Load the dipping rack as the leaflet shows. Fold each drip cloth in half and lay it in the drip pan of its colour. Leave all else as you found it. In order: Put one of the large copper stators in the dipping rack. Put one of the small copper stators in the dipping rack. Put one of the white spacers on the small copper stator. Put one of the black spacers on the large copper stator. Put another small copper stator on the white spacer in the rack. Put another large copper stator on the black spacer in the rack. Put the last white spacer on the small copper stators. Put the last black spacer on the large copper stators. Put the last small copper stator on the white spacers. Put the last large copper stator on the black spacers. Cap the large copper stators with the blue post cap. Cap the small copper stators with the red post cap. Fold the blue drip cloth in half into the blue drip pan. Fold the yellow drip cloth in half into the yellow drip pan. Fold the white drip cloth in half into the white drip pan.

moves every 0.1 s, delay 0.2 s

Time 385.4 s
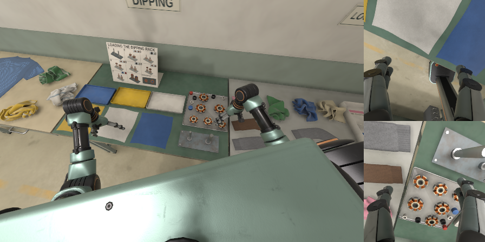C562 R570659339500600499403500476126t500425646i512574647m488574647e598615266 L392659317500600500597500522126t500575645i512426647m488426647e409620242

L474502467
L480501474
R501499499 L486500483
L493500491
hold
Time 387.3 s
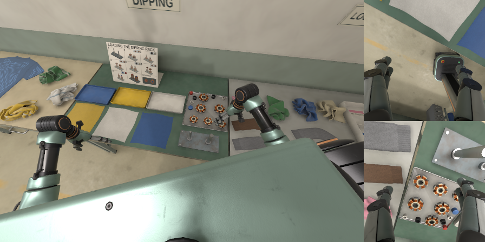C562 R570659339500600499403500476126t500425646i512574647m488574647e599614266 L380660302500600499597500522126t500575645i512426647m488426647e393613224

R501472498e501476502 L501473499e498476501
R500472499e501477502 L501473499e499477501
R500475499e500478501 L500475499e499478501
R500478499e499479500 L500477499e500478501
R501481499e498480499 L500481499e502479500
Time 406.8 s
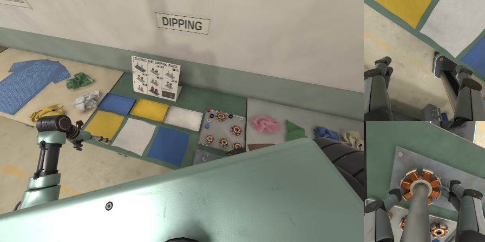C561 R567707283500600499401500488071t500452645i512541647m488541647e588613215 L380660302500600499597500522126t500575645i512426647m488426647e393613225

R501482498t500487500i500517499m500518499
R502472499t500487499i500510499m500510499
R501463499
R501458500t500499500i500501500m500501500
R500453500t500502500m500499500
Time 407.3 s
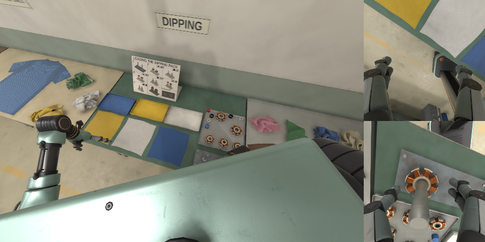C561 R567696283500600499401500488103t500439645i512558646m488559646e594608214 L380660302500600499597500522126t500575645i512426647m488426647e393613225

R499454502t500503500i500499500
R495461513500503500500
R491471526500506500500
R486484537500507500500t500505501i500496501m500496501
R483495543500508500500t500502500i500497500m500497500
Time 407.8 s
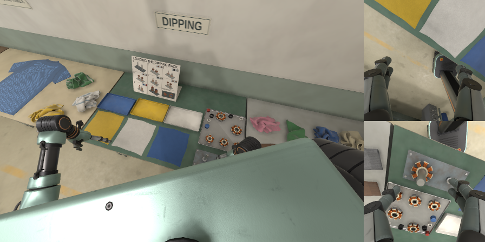C561 R565676288500600499400500492100t500441645i512558646m488558646e606603221 L380660302500600499597500522126t500575645i512426647m488426647e393613225

R482503546500509501500t500504501i500496501m500496501
R484507545500509500500t500510501i500492501m500491501
R485512544500510500500t500499500i500499500m500499500
R485518540500510500500t500505500i500495500m500495500
R486524536500509500500t500498499i500501499m500501499
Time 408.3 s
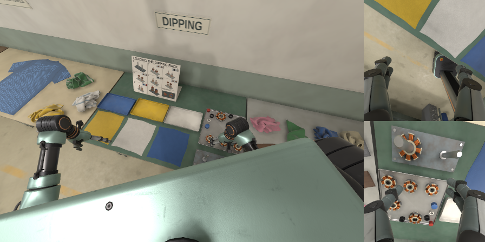C561 R557677311500600498400500508085t500449647i512551647m488551647e585622237 L380660302500600499597500522126t500575645i512426647m488426647e393613225

R488529532501509500500t500503500i500497500m500497500
R490535528501509500500t500498499i500502499m500502499
R491540524501509500500m500502500
R494543514501507500500i500502500
R498543505501504500500i500501500m500501500
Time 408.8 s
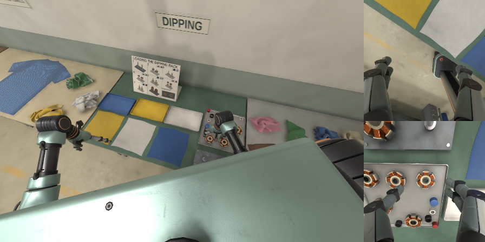C561 R551694327499600498403500524086t500447646i512551647m488551647e570628251 L380660302500600499597500522126t500575645i512426647m488426647e393613224

R500538500
R502531500
R502520499
R501512498
hold
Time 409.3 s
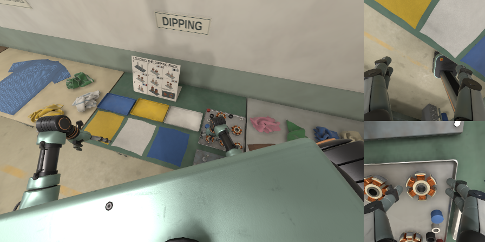C561 R550712329499600498404500528088t500447645i512552647m488552647e565628255 L380660302500600499597500522126t500575645i512426647m488426647e393613224

hold
hold
Rt500506500i500495500m500495500
hold
Ri500495500m500495500
Ri500495500m500495500
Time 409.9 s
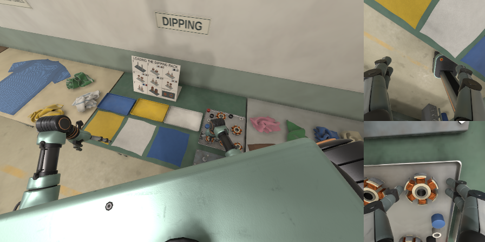C561 R550713328499600499404500528081t500450645i512549647m488549647e565628255 L380660302500600499597500522126t500575645i512426647m488426647e393613224

Ri500495500m500495500
Rt500502500i500495500m500495500
Rt500503500i500495500m500495500
Rt500504500i500495500m500495500
Rt500499500i500495500m500495500
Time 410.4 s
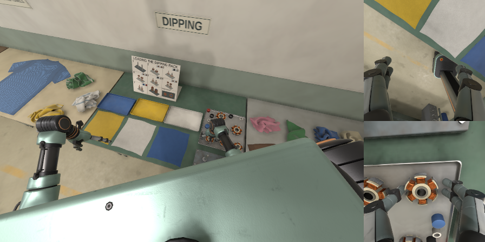C561 R550713328499600499404500528073t500453645i512543647m488542647e565628255 L380660302500600499597500522126t500575645i512426647m488426647e393613224

Ri500495500m500495500
Ri500495500m500495500
Ri500495500m500495500
Ri500495500m500495500
Ri500495500m500500499
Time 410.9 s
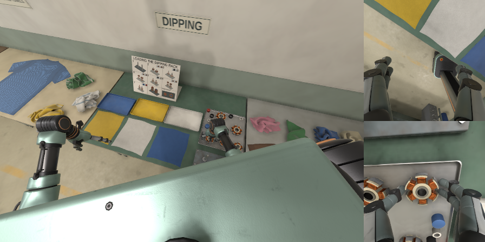C561 R550713328499600499404500528067t500452645i512536647m488536647e565628255 L380660302500600499597500522126t500575645i512426647m488426647e393613224

R501500499i500495500m500501500
Ri500495500
Rt500506500i500497499m500496500
Rt500514499i500492498m500490498
Rt500522498i500487497m500484497
Rt500521498i500484497m500485497
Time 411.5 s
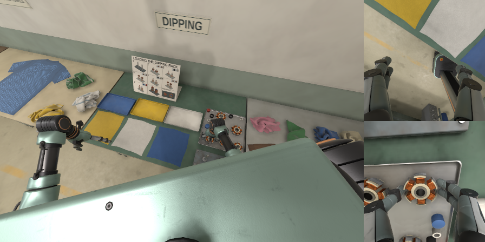C561 R550713328499600499404500528063t500453645i512532647m488534647e565628255 L380660302500600499597500522126t500575645i512426647m488426647e393613224

Rt500521497i500483497m500484497
R500497499t500521497m500483497
R501494500i500483496
R501486500
R501476499500499500500
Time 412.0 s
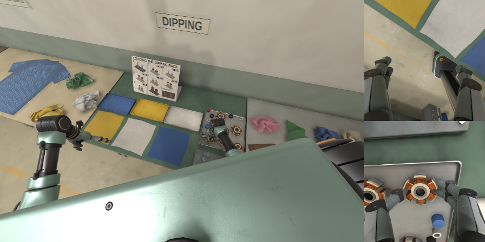C561 R550712328499600499404500528055t500458645i512530647m488531646e565628254 L380660302500600499597500522126t500575645i512426647m488426647e393613224

R499465496500494500500
R498456493500488500500
R496454487500483500500
R493457479500481500500
R489462472500482500500
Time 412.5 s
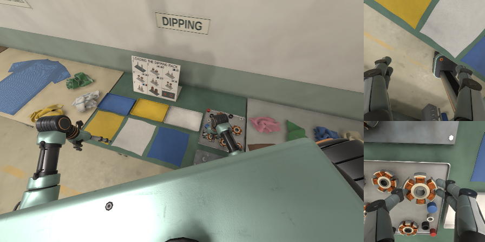C562 R549695326499600499401499513055t500458645i512530647m488531647e568628249 L380660302500600499597500522126t500575645i512426647m488426647e393613224

R486464466500482500500
R486469466500483499500
R488476471500486500500
R492482478500489500500
R496489486499493500500
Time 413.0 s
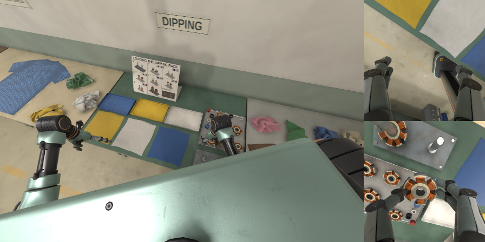C561 R543678311500600500402500482055t500458645i512530647m488531647e561627234 L380660302500600499597500522126t500575645i512426647m488426647e393613225

R499494492499496500500
hold
R501498499
hold
hold
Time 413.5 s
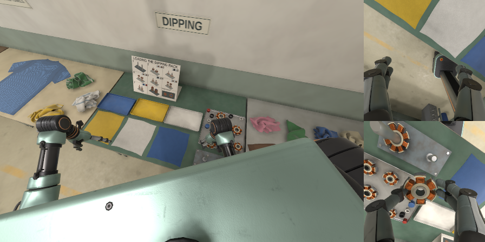C561 R541675307500600499403500475055t500458645i512530647m488531647e558626230 L380660302500600499597500522126t500575645i512426647m488426647e393613224

B500504500
B500513500
B500521500
B500520500
hold
hold
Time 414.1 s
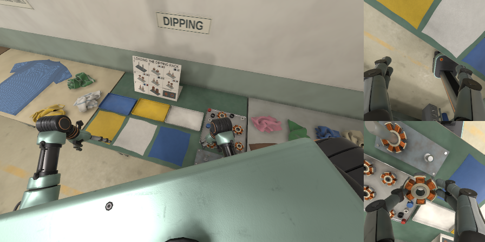C562 R541675307500600499403499475055t500458645i512530647m488531647e556626229 L379660302500600499597501522126t500575645i512426647m488426647e391613224

hold
hold
hold
hold
hold
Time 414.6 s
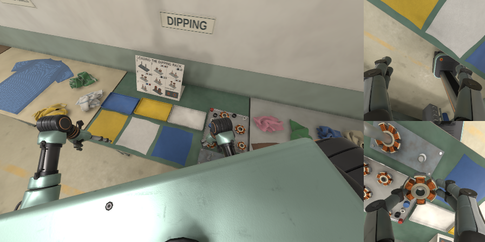C562 R541675307500600499403499475055t500458645i512530647m488531647e557626230 L380660302500600499597501522126t500575645i512426647m488426647e392613224

hold
hold
hold
hold
hold
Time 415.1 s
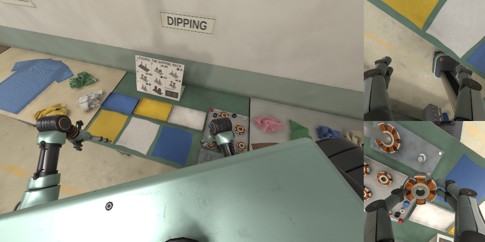C561 R542675307500600499403500475055t500458645i512530647m488531647e559626230 L380660302500600499597500522126t500575645i512426647m488426647e394613225

hold
hold
hold
hold
R502499495
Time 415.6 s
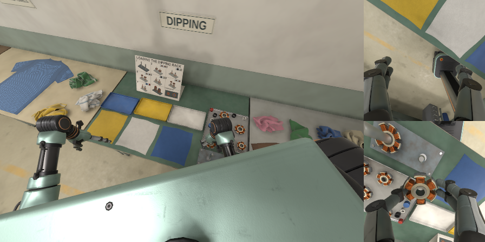C561 R542675307500600499403500475055t500458645i512530647m488531647e558626230 L380660302500600499597500522126t500575645i512426647m488426647e393613225

R502499490
R503500481
R504501474
R506503472
R506504474
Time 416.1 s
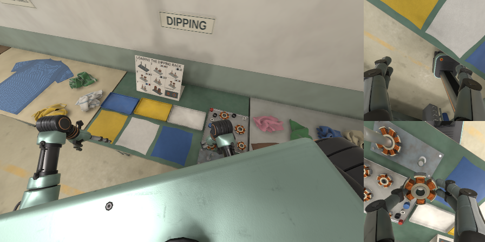C562 R542675302500600499403500475055t500458645i512530647m488531647e558624223 L380660302500600499597500522126t500575645i512426647m488426647e393613224

R505506482
R503507492
R501505498
hold
hold
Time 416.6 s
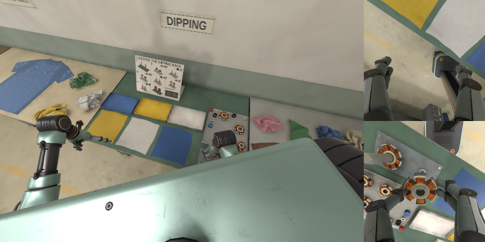C561 R544678293500600499403500475055t500458645i512530647m488531647e559620215 L380660302500600499597500522126t500575645i512426647m488426647e393613225

hold
hold
hold
hold
hold
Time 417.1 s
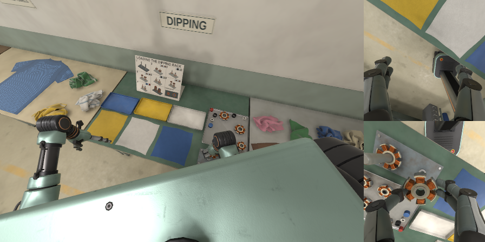C561 R544679293500600499403500475055t500458645i512530647m488531647e559620215 L380660302500600499597500522126t500575645i512426647m488426647e393613225

hold
R501499499
R501499499501500500500
R501500498
R501501498
R501502499
R501502499
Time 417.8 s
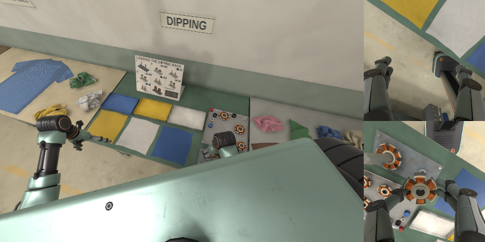C561 R544679293500600500403500475055t500458645i512530647m488531647e559620215 L380660302500600499597500522126t500575645i512426647m488426647e393613225

R501503499
R501503499
R501503499
R501503499
R501503499
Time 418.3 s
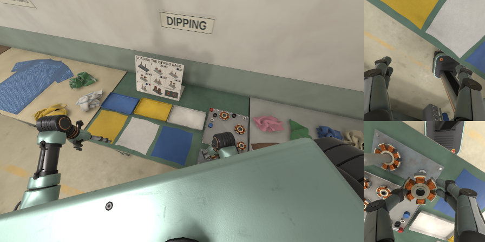C561 R544681293500600499403500475055t500458645i512530647m488531647e559620215 L380660302500600499597500522126t500575645i512426647m488426647e393613225

R501504499
R501505499
R501505499
R501504499
R501504499
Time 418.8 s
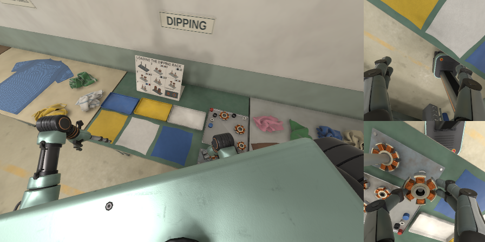C561 R544684293500600499403500475055t500458645i512530647m488531647e559620215 L380660302500600499597500522126t500575645i512426647m488426647e393613225

R501505499
R501505500
R501505500
R501505500
R501505500
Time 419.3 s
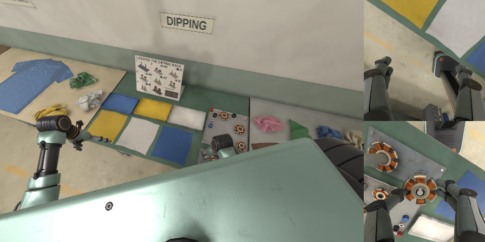C561 R544687293500600499403500475055t500458645i512530647m488531647e560620215 L380660302500600499597500522126t500575645i512426647m488426647e393613225

R501505500
R501504500
R501505500
R501505500
R501505500
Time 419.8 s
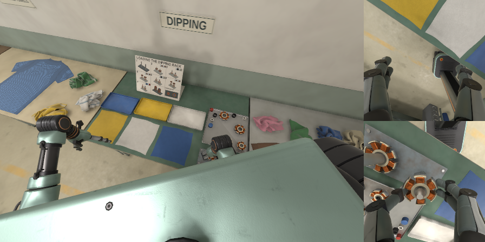C561 R544690293500600499403500475055t500458645i512530647m488531647e560620216 L380660302500600499597500522126t500575645i512426647m488426647e393613225

R501505500
R501505500
R501505500
R501505500
R501505500
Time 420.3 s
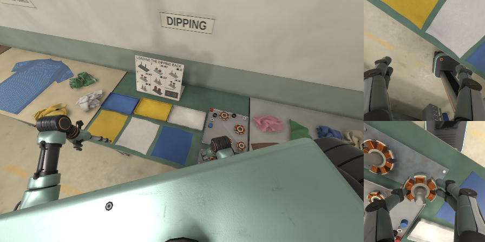C561 R544693293500600499403500475055t500459645i512530647m488531647e560621216 L380660302500600499597500522126t500575645i512426647m488426647e393613225

R501505500
R501505500
R501505500
R501505500
R501505500
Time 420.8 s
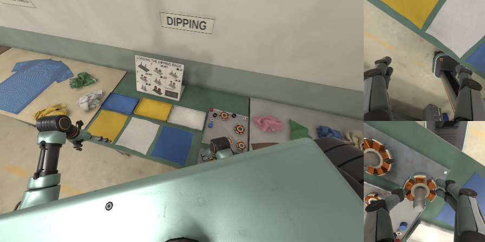C561 R544696293500600499403500475055t500459645i512530647m488531647e561621217 L380660302500600499597500522126t500575645i512426647m488426647e393613225

R501505500
R501505500
R501505500
R501505500
R501505500
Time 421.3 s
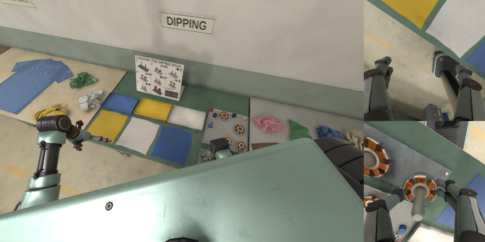C561 R544699293500600499403500475055t500459645i512530647m488531647e561621218 L380660302500600499597500522126t500575645i512426647m488426647e393613225

R501506500
R501506500
R500505500
R500504500
R500504500
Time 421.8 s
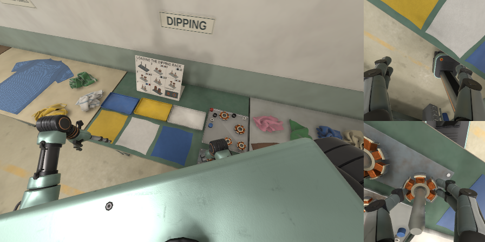C561 R544703293500600499403500475055t500459645i512530647m488531647e561622218 L380660302500600499597500522126t500575645i512426647m488426647e393613225

R501504501
hold
R500502500
R500502500
R500502500
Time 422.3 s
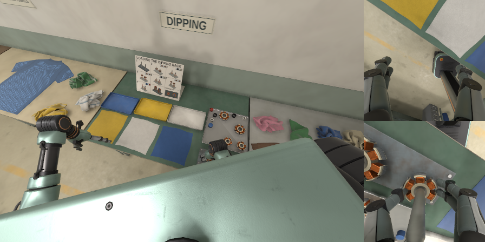C561 R544705293500600499403500475055t500459645i512530647m488531647e560622219 L380660302500600499597500522126t500575645i512426647m488426647e393613225

R501501500
R500501500
R500501500
hold
hold
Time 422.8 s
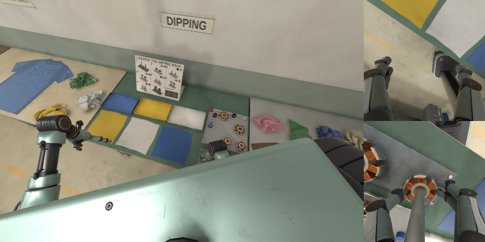C561 R544706293500600500403500475055t500459645i512530647m488531647e560622219 L380660302500600499597500522126t500575645i512426647m488426647e393613225

hold
R501500500t500518497i500486497m500486497
Rt500508500i500499500m500498500
Rt500495500i500514500m500513500
Rt500489500i500520500m500519500
R500499500t500488500i500521499m500520499
Rt500488499i500512499m500512499
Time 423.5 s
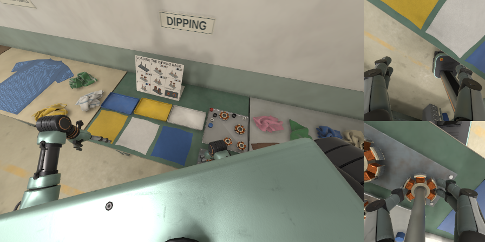C561 R544706293500600500403500475061t500458645i512536647m488536647e560622219 L380660302500600499597500522126t500575645i512426647m488426647e393613225

Rt500494500m500504500
Rt500499500
Rt500502500
R501500497
hold
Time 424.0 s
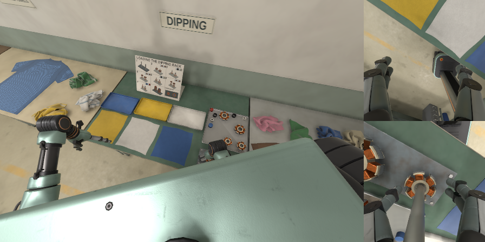C561 R544706293500600500403500475088t500446645i512552646m488551647e560622219 L380660302500600499597500522126t500575645i512426647m488426647e393613225

hold
hold
R502495500
R502489500499499500500
R502481500i500499500
R502474500
